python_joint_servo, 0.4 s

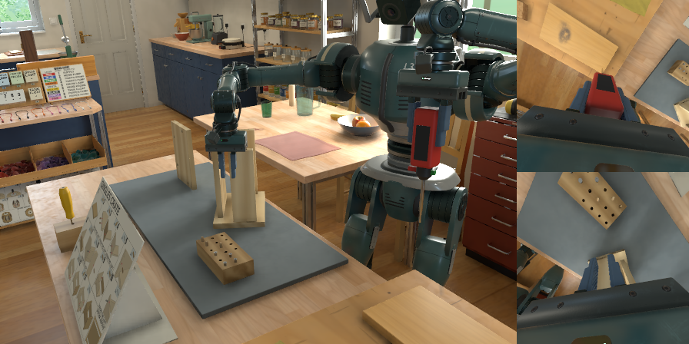R joints 85 63 -87 105 -94 89 6, 447 -318 239, 1 -2 -100, 58 -81 2, 19. L joints 123 46 -102 87 -75 99 38, 503 269 461, 14 4 -99, -4 -100 -4, 42. Torso joints 472. Base. Camera 1319 598 737, -69 -63 -37, -66 75 -5
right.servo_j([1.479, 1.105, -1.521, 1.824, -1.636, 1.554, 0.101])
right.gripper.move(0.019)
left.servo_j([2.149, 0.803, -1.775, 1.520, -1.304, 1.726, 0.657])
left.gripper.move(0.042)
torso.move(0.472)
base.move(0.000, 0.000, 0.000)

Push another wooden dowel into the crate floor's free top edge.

right.servo_j([1.348, 0.895, -1.562, 1.560, -1.719, 1.399, 0.059])
left.servo_j([2.149, 0.803, -1.774, 1.519, -1.303, 1.727, 0.657])
left.gripper.move(0.032)
